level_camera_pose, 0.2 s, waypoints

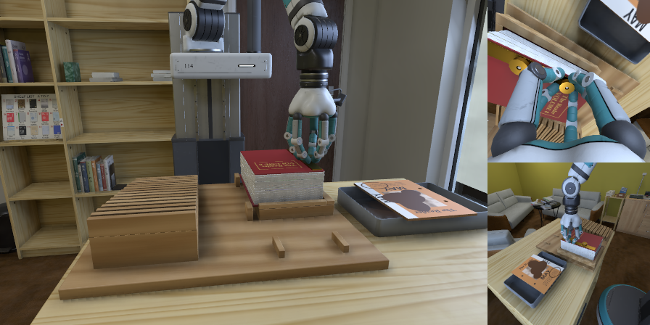R 150 172 694, 1 100 0, -30 1 -96, 26, tips 0 -25 147, 12 -4 148, 11 11 147, -5 22 147, -24 -7 147. Base. Camera 303, 0 26 96, 100 1 0
R538543424501600500470501404026t500500500i500500500m500500500r500500500l500500500 B500500500

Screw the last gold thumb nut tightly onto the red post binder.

R537543424501600501435501424011t500504498i493502495m494495496r497489497l507501497
